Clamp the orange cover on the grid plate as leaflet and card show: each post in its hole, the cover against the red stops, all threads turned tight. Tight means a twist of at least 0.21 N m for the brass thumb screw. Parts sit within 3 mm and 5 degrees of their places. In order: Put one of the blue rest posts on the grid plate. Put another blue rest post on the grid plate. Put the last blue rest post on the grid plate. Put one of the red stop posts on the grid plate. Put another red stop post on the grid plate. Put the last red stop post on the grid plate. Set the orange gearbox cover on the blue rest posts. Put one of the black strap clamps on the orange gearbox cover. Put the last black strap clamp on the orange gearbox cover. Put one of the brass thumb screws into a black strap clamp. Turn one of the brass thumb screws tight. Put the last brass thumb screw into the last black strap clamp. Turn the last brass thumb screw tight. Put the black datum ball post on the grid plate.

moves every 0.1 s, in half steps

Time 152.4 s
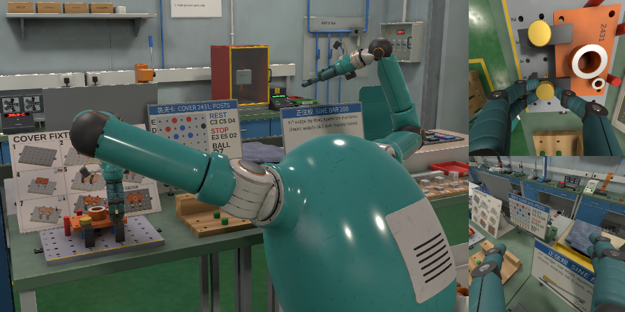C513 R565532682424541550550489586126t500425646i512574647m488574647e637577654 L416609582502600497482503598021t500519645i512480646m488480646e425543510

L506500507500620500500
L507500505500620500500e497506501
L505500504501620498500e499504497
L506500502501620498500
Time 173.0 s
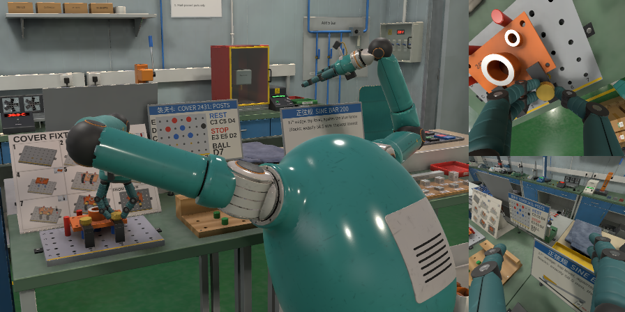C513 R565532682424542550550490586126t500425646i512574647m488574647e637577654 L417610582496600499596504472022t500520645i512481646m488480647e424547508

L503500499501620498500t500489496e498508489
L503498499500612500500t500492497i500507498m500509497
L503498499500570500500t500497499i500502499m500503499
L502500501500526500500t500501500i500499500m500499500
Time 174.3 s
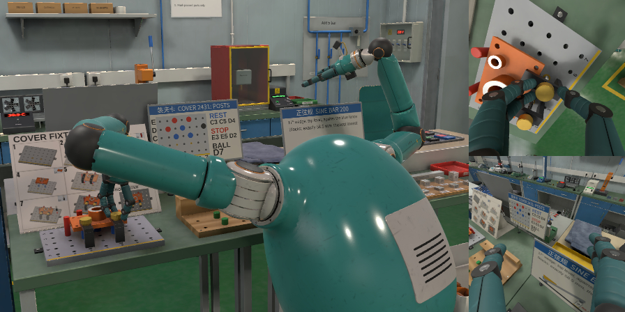C513 R565532682424541550550490586126t500425646i512574647m488574647e637577654 L418610582496600501584503446033t500525645i512475646m488475647e424548507

L500500504500380500500
L499500502500380500500e503490508
L499500504500380500500
L499500504500380500500
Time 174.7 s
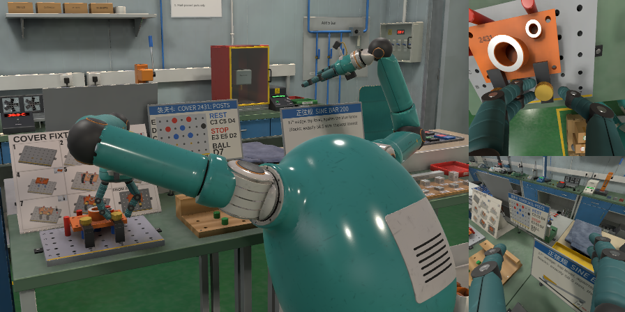C513 R565532682424542550550490586126t500425646i512574647m488574647e637577654 L417610582497600498595503533034t500526645i512475646m488475647e424547510

L497500501500380500500e503490508
L497500501502380501500
L497500503502382501500
L497500501500382500500e503492503
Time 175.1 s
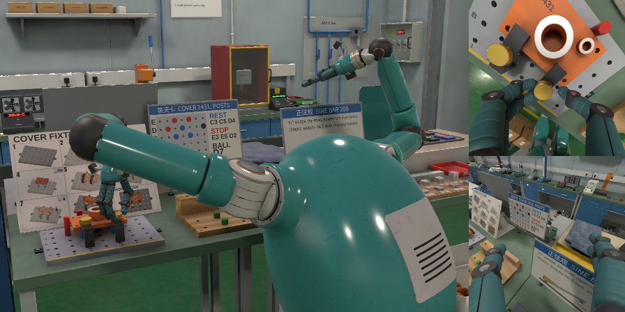C513 R565532682424541550550490586126t500425646i512574647m488574647e637577654 L417610583500600497533503594034t500526645i512475646m488475647e425545511

L496500499500380500500
L496500499500380500500
L496500499500380500500e505488498
L496500499500380500500
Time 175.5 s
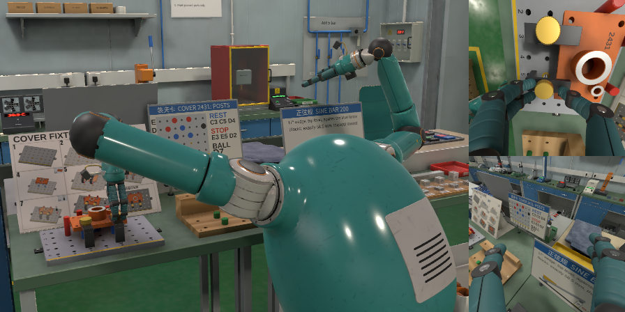C513 R565532682424542550550490586126t500425646i512574647m488574647e637577654 L416610583502600498447503585034t500526645i512475646m488475647e425543510

L499500497500382500500
L500500496500382500500
L500498496500380500500e506486490
L500500496500380500500
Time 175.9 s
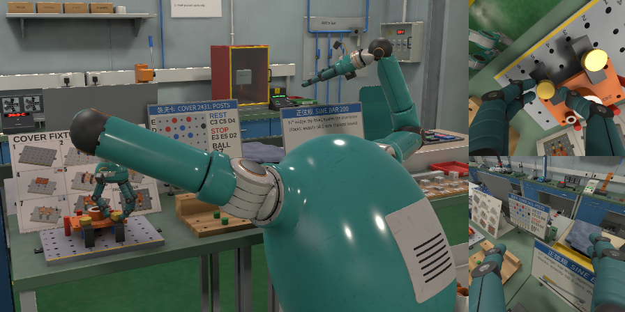C513 R565532682424541550550490586126t500425646i512574647m488574647e637577654 L416610582503600501401503511034t500526645i512475646m488475647e426541509

L501500496500380500500
L501500496500380500500
L501500496500382500500e507486494
L503500497500382500500
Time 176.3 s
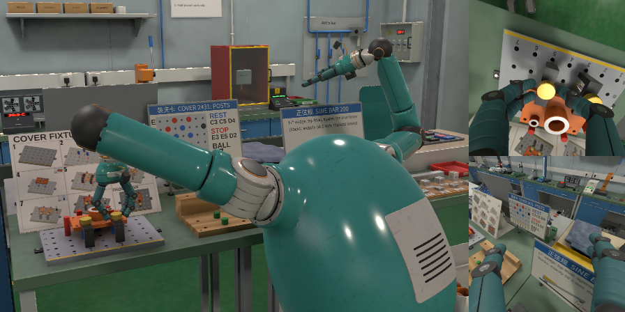C513 R565532682424541550550490586126t500425646i512574647m488574647e637577654 L416610581501600503429503429034t500526645i512475646m488475647e427539507

L504500500500388500500t500497500i500504500m500504500
L503500499500430500500t500490500i500510500m500510500
L500500500500474500500t500494499i500505499m500506499
Lt500499500i500502500m500503500
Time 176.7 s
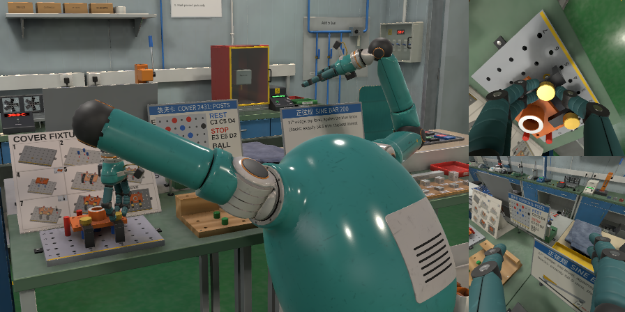C513 R565532682424541550550490586126t500425646i512574647m488574647e637577654 L417610581499600503476503403023t500521645i512481646m488480647e428537507

Lt500497499i500502500m500504499
Lt500485495i500511497m500512496
Lt500475489i500519493m500520492
Lt500472486i500521491m500523490
L500500500502508501500
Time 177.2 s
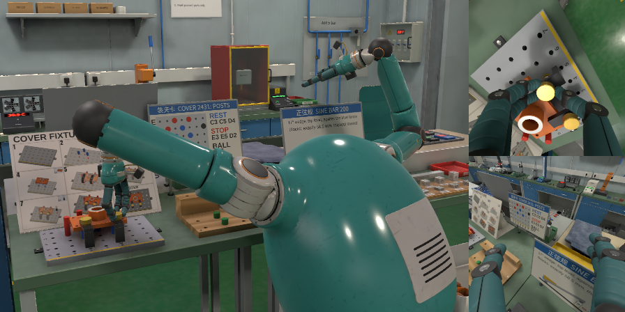C513 R565532682424541550550490586126t500425646i512574647m488574647e637577654 L417610581499600503476503403020t500519644i512483646m488481646e428537507

L497498501500548500500m500523490e500500500
L497498503500592500500
L497498503500612500500
L496498505500616500500e495510507
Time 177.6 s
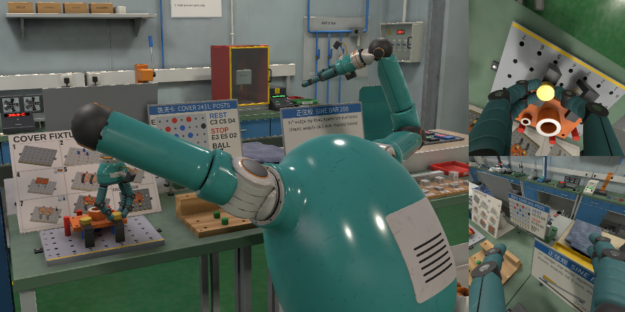C513 R565532682424541550550490586126t500425646i512574647m488574647e637577654 L416610581501600503427503431019t500519644i512483646m488481646e427539507

L498498506500616500500
L497498507500616500500
L499498508500616500500
L499498508502616501500e497506507
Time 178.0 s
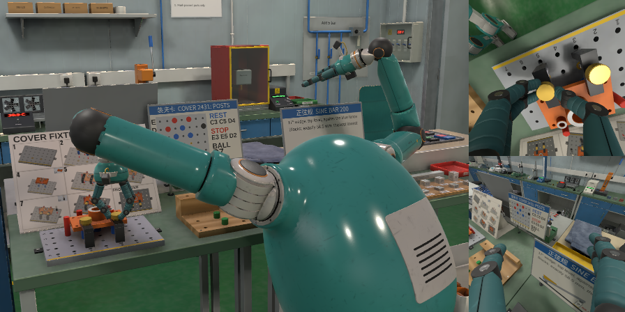C513 R565532682424541550550489586126t500425646i512574647m488574647e637577654 L416610581503600500401503511019t500519644i512483646m488481646e426542508

L501498509502616501500e499502508
L503498510500616500500e497506512
L503498510500616500500e496510511
L505498508500616500500e498506506
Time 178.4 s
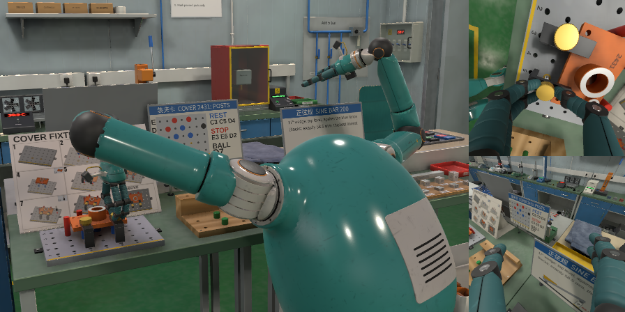C513 R565532682424541550550489586126t500425646i512574647m488574647e637577654 L416611582503600498444503583019t500518644i512483646m488481646e425543510

L505498508502616501500e498506506
L506498507501616498500e499504504
L509498506501616498500t500474488i500522491
L509498506500616500500
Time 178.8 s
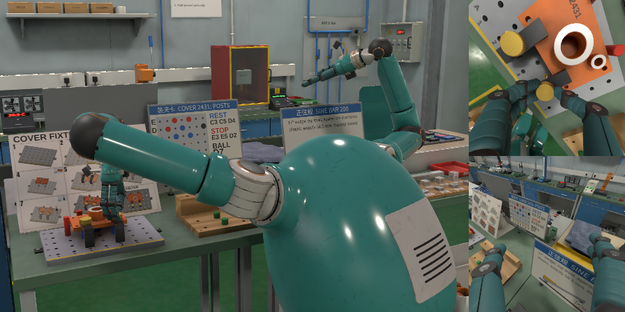C513 R565532682424541550550489586126t500425646i512574647m488574647e637577654 L416611582500600496527504596019t500518644i512482646m488481646e425545511

L507498503502616501500
L507498503501616498500e498506495
L506498500500616500500e498504493
L506498500500616500500
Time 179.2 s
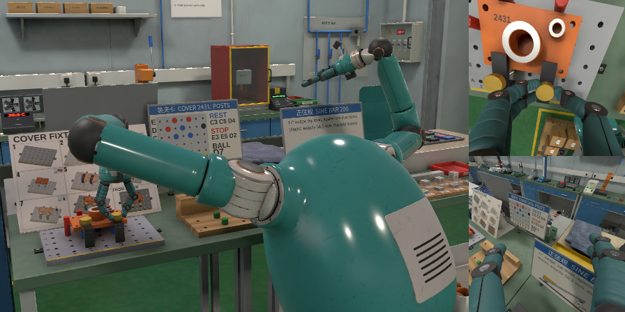C513 R565532682424541550550489586126t500425646i512574647m488574647e637577654 L417611582497600497591504542019t500518644i512482646m488480646e424546510

L504498500501618498500
L504498500501618498500e500502489
L503498499500616500500
L503498499500608500500
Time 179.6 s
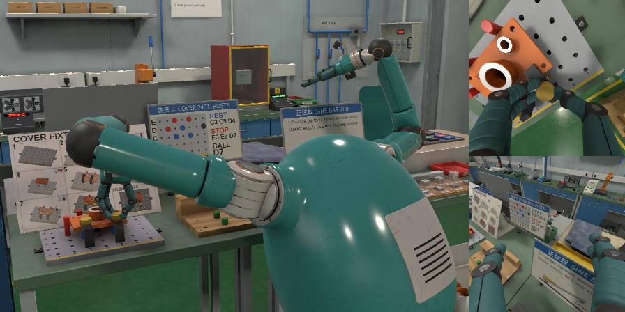C513 R565532682424542550550490586126t500425646i512574647m488574647e637577654 L417611582496600500591504459019t500518644i512483646m488481646e424548507

L503498499500570500500
L502498501500528500500
hold
Li500524489m500522491
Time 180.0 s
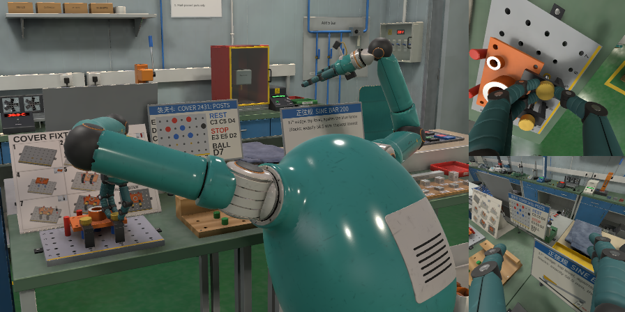C513 R564532682424541550550489586126t500425646i512574647m488574647e637577654 L417611581496600501575503434019t500518645i512482646m488482646e423549506

Lt500480491i500518493m500517494
Lt500493497i500506498m500506498
Lt500501500i500499500m500499500
Lt500502500i500498500m500498500
L505500504t500503500i500497500m500497500
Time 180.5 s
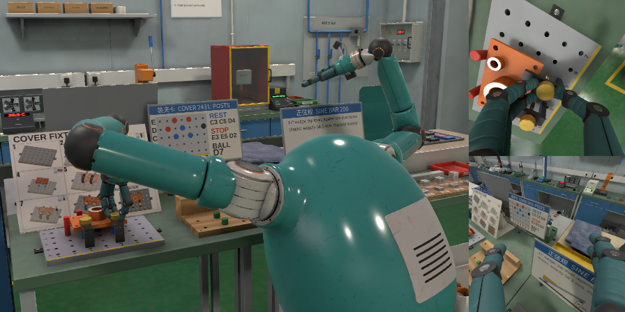C513 R565532682424541550550489586126t500425646i512574647m488574647e637577654 L417610581496600501574504433025t500521645i512479647m488479647e423549506

Lt500503500i500496500m500497500
Lt500505500i500496500m500496499
Li500497500m500496500
hold
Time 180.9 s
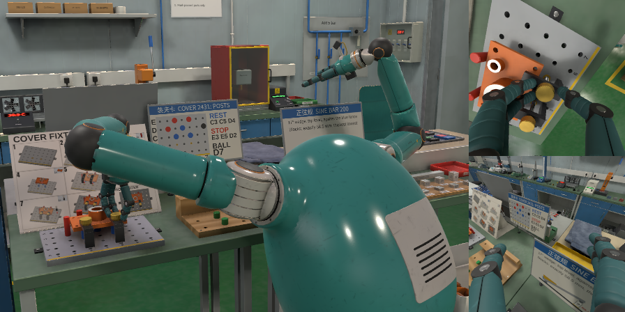C513 R565532682424541550550490586126t500425646i512574647m488574647e637577654 L418610582496600501574503433034t500526645i512475647m488474647e423549506

Lm500499500
L500498500t500501501
L500484500
L504470501
L520468510
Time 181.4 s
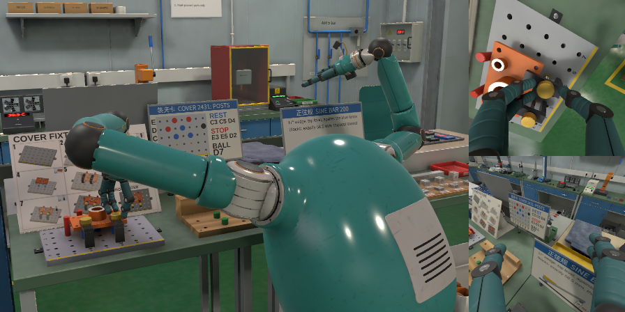C513 R565532682424541550550490586126t500425646i512574647m488574647e637577654 L418607582496600501574504433035t500527646i512475647m488474646e424548506

L541476522t500499500m500501500
L568488535e506482534
L586496544e508480550
L594498550499500497500e509484559
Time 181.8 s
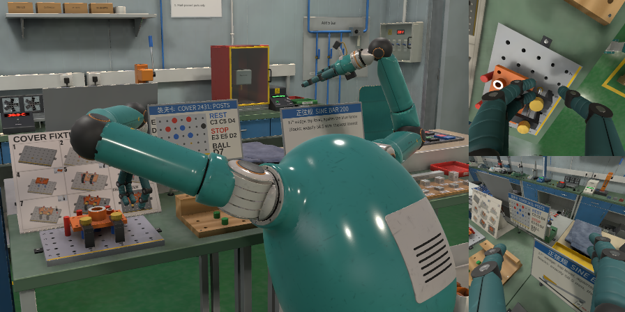C513 R565532682424541550550490586126t500425646i512574647m488574647e637577654 L431604589496600501574504433034t500526646i512475647m488475646e425544514

L596500550e511490566
L597500549e516486569
L597500549
L596498550
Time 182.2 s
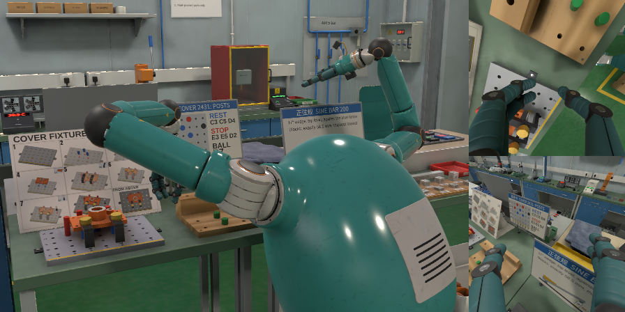C513 R565532682424542550550489586126t500425646i512574647m488574647e637577654 L453604599497600501574502433034t500526646i512475647m488475646e429541529

L596500550
L596500550501500498500e539486577
L596500550e545486578
L596500550501500498500e550492580
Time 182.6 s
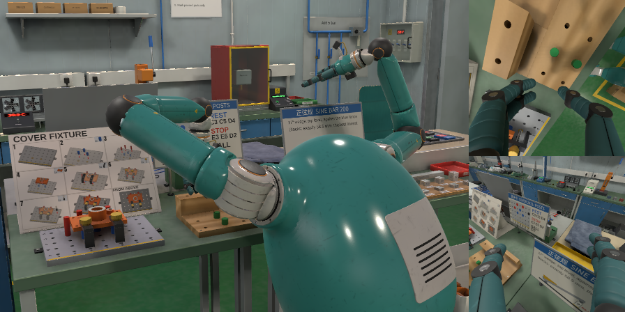C513 R565532682424542550550490586126t500425646i512574647m488574647e637577654 L474604610498600501574502433034t500526646i512475647m488475646e437539546

L596500550e556494578
L597500549501500498500e560496573
L595498548e563500570
L593498549501500498500e567500565
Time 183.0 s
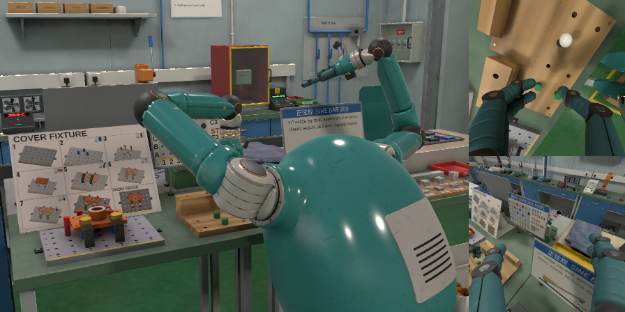C513 R565532682424542550550490586126t500425646i512574647m488574647e637577654 L495604621499600500574501433034t500526646i512475647m488475646e450538563

L585500546e568500557
L564502534
L541500520
L520498510
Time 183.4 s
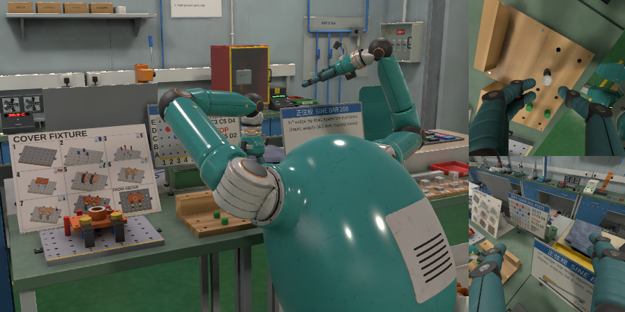C513 R565532682424542550550490586126t500425646i512574647m488574647e637577654 L510604629499600500574501433034t500526646i512475647m488475646e462539572

L507500505
hold
hold
hold
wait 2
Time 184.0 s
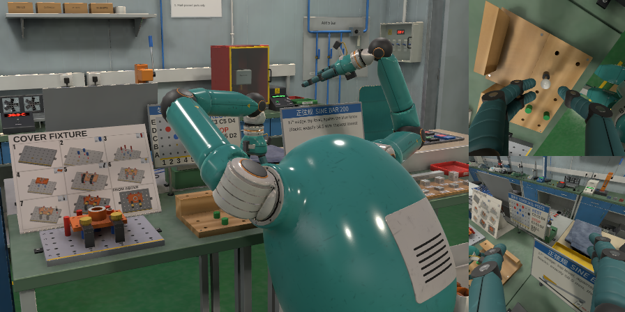C513 R565532682424541550550490586126t500425646i512574647m488574647e637577654 L511603629499600501574501433034t500526646i512475647m488475646e463539573

L498514499t500498499i500502500m500501500
L497530501t500494498i500504499m500504499
L497542501t500498500i500501500m500501500
L500550500t500495499i500504499m500504499
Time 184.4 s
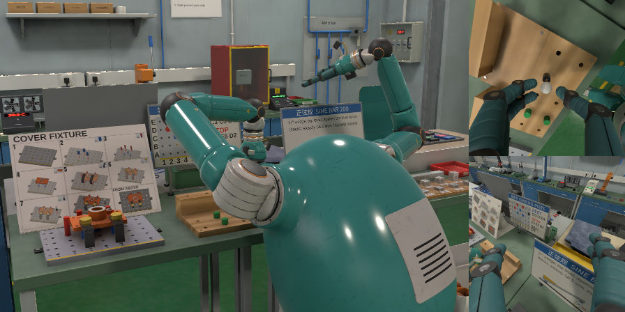C513 R565532682424541550550490586126t500425646i512574647m488574647e637577654 L510609630499600501574501433028t500522645i512477646m488477646e462541574

L500554500t500500501i500501500m500501500
L500552500t500495499i500505499m500504499
L500544500t500502501i500500501m500499501
L500534500m500499501
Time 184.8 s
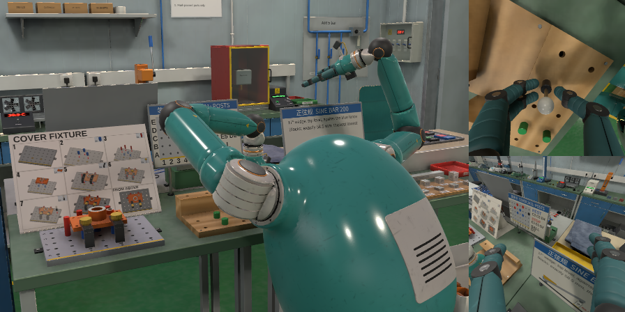C513 R565532682424542550550490586126t500425646i512574647m488574647e637577654 L510620630499600501574501433023t500520645i512480646m488480646e461547575

L500520500
Li500499500
hold
Lt500496500i500505500m500504500
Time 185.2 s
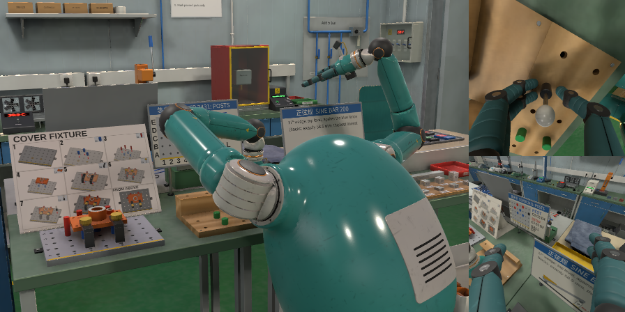C513 R565532682424541550550490586126t500425646i512574647m488574647e637577654 L510623630499600501574501433027t500523646i512478647m488478647e461548576

Lt500495500m500510500
Lt500495500i500505500m500505500
Lt500495500i500506500m500505500
Lt500495500i500505500m500504500
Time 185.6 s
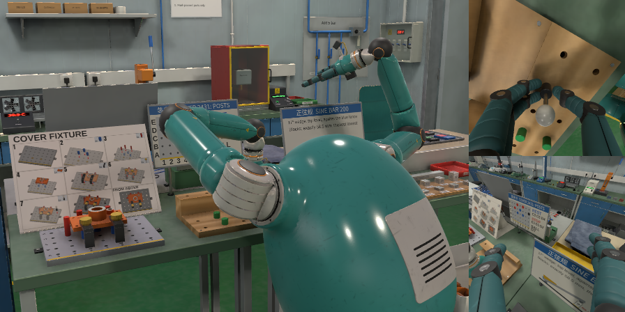C513 R565532682424541550550490586126t500425646i512574647m488574647e637577654 L510623630499600501574501433014t500516646i512485647m488485647e461548576

Lt500497499i500503499m500504499
Lt500492497i500506498m500507498
Lt500490496i500508497m500508497
L500498500t500493497i500506498m500506498
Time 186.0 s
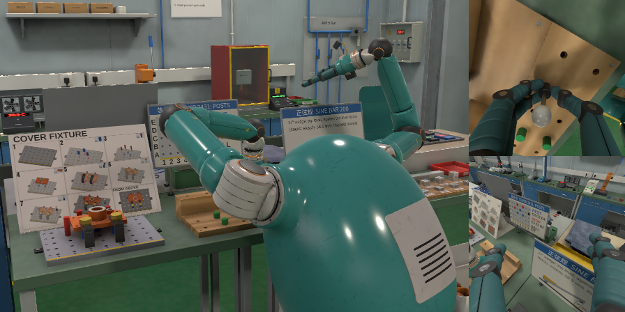C513 R565532682424541550550490586126t500425646i512574647m488574647e637577654 L510623630499600501574501433008t500513645i512488646m488489646e461548576

L500484500t500493497i500506498m500506498e503486497
L498468499e501478492
L493452497e498474489
L481442495e490472481
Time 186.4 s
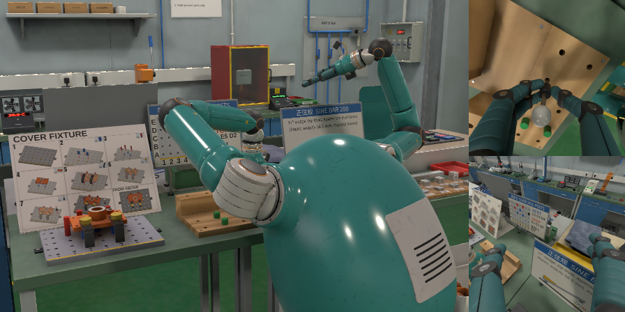C513 R565532682424541550550490586126t500425646i512574647m488574647e637577654 L509615629499600501574501433008t500513645i512488646m488489646e461545574

L453452488
L426474480498500499500
L411488476t500492497i500507498m500506498
L402496475
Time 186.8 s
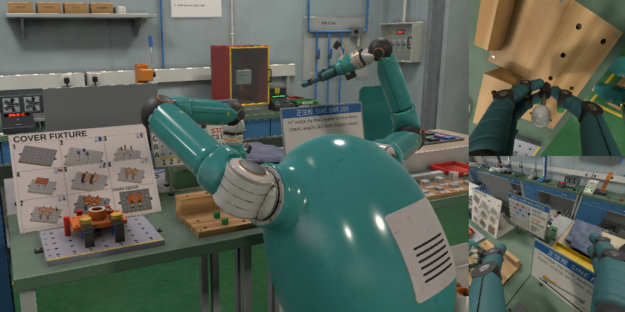C513 R565532682424541550550490586126t500425646i512574647m488574647e637577654 L493609625500600500574500433008t500513645i512488646m488489646e451542566

L401502474e445502444
L401500474
L403500473
L401500474
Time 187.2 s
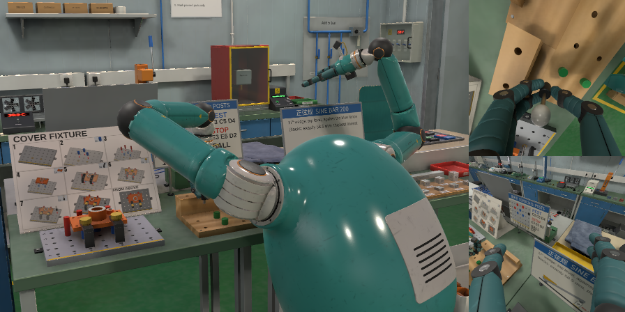C513 R565532682424541550550490586126t500425646i512574647m488574647e637577654 L471609619500600500574500433008t500513645i512488647m488489646e440543554

L401500474
L401500474e467508448
L402500475e472506450
L402500475t500493497i500506497e476506452
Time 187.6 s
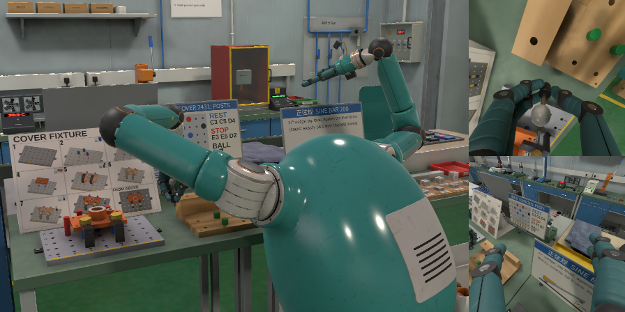C513 R565532682424541550550490586126t500425646i512574647m488574647e637577654 L449609614500600500574500433008t500513645i512488647m488489646e432545543

L402500475
L404500476
L419512477
L437522484t500492497i500507497m500507497
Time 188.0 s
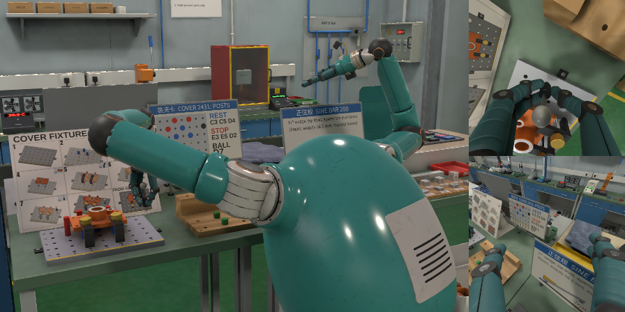C513 R565532682424541550550490586126t500425646i512574647m488574647e637577654 L430611608500600500574500433008t500513645i512488646m488489646e427548535

L464528492t500491496i500508497
L488528497
L498518499m500507497
L500508500m500508497
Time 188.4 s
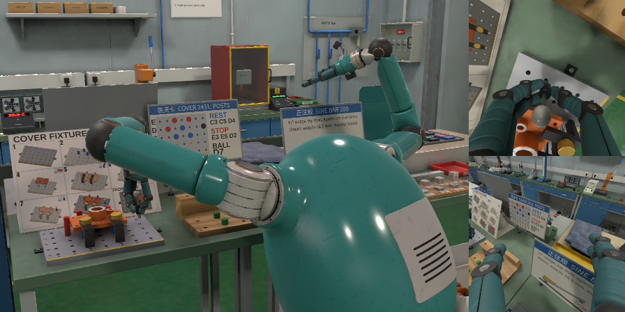C513 R565532682424541550550490586126t500425646i512574647m488574647e637577654 L427616608500600500574500433007t500513645i512488646m488489646e426551533

Lt500490496
hold
hold
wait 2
L501510498503500503500
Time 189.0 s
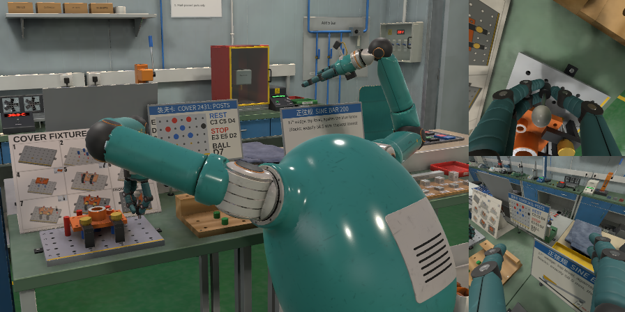C513 R565532682424541550550490586126t500425646i512574647m488574647e637577654 L427616608499600500574501433007t500513645i512488646m488489646e426551533

L501518498505500508500
L501520498503500508500
L501516498
L501514498501500503500
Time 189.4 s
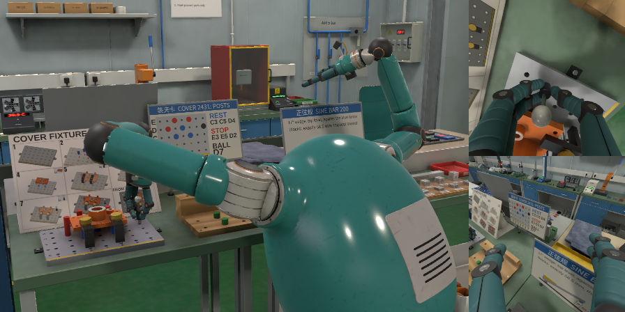C513 R565532682424541550550490586126t500425646i512574647m488574647e637577654 L427620607495600502574506433007t500513645i512488646m488489646e425552532

L500512500
hold
L500502500
hold
hold
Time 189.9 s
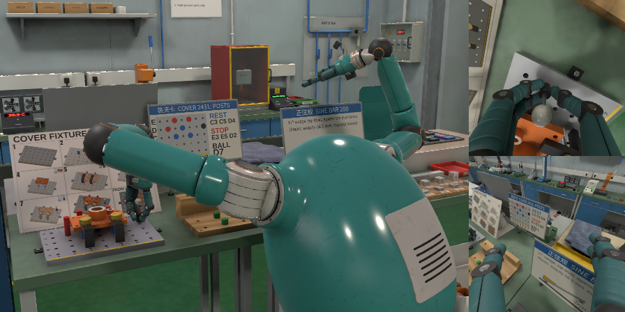C513 R565532682424541550550490586126t500425646i512574647m488574647e637577654 L427622607494600503574506433007t500513645i512488646m488489646e425553532

L500504500e502494501
L500508500
L500508500
L500510500t500493498i500506498m500506498
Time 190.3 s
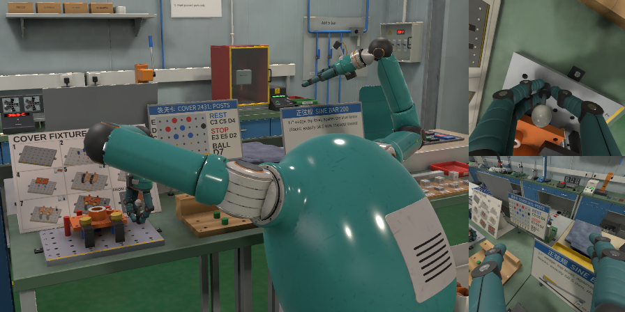C513 R565532682424541550550490586126t500425646i512574647m488574647e637577654 L427623607494600503574506433007t500513645i512488646m488489646e425553532

Lt500498499i500502499m500502499
Lt500501500i500499500m500499500
Lt500502500i500498500m500498500
Lt500503500i500497500m500497500
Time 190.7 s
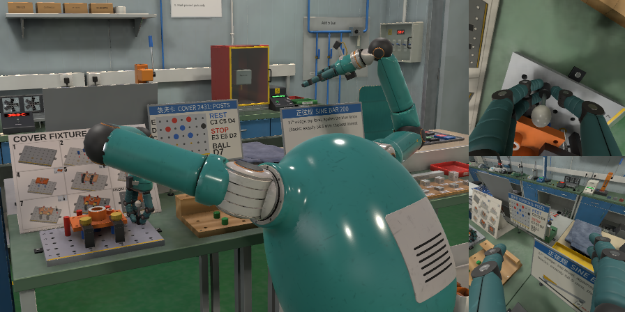C513 R565532682424541550550490586126t500425646i512574647m488574647e637577654 L427623607494600503574506433011t500515645i512486646m488488646e425553532

Lt500504500i500496500m500496500
Lt500510500i500489500m500487500
Li500491500m500489500
hold
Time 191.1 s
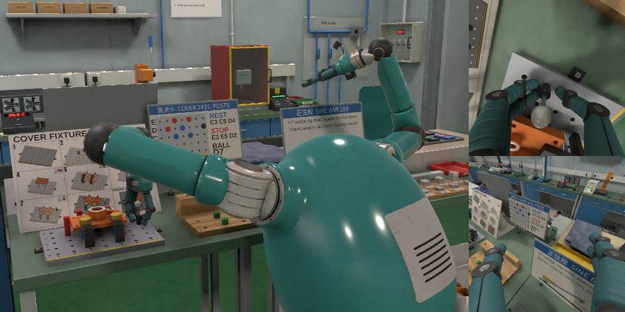C513 R565532682424541550550490586126t500425646i512574647m488574647e637577654 L427624607494600503574506433028t500523645i512478646m488478646e425553532

hold
hold
Li500499500
L500496500t500501500
L500482500
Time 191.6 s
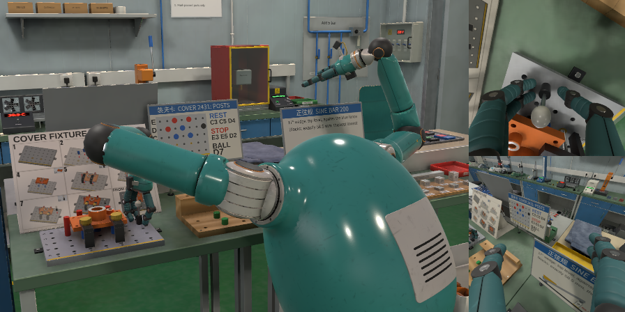C513 R565532682424541550550490586126t500425646i512574647m488574647e637577654 L427623607494600503574506433033t500525645i512475646m488475646e425553532

L500462500
L500438500
L500418500
L502406494
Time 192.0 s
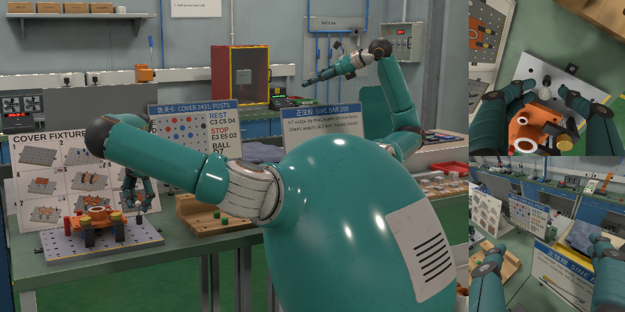C513 R565532682424541550550490586126t500425646i512574647m488574647e637577654 L427611607494600503574507433034t500526645i512475646m488475646e426548531

L508404484t500505500i500495500m500495500e512458485
L517412462t500513500i500487500m500487500e509458465
L526426446e504466450
L524450449e502476456
